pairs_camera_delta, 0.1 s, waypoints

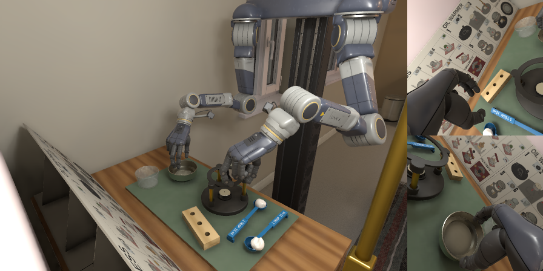R -86 95 934, -2 94 35, -34 32 -88, 78, tips 15 0 125, 23 92 126, 6 94 125, -10 40 66, -22 39 60. L 94 115 619, -5 92 39, 99 -1 16, 33, tips 15 -24 124, 24 -72 125, 6 -72 125, -10 -40 66, -21 -39 59. Base. Camera 1364, -2 -91 -41

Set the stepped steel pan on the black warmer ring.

R: position x=-7 y=-3 z=+5 rotation rx=-1.4 ry=-12.2 rz=-3.5 grip=-28 thumb thumb_x=+0 thumb_y=+16 thumb_z=+0 index index_x=+0 index_y=-14 index_z=+0 middle middle_x=+0 middle_y=-16 middle_z=+0 ring ring_x=+0 ring_y=+0 ring_z=+0 little little_x=+1 little_y=+0 little_z=+0 | L: position x=-20 y=-6 z=+35 rotation rx=-1.0 ry=+7.3 rz=+4.3 grip=-6 thumb thumb_x=+0 thumb_y=-1 thumb_z=+1 index index_x=+0 index_y=+4 index_z=+0 middle middle_x=+0 middle_y=+4 middle_z=+1 ring ring_x=+0 ring_y=+0 ring_z=+0 little little_x=+1 little_y=+0 little_z=+0 | base forward=+0 left=+0 turn_left=+0.0
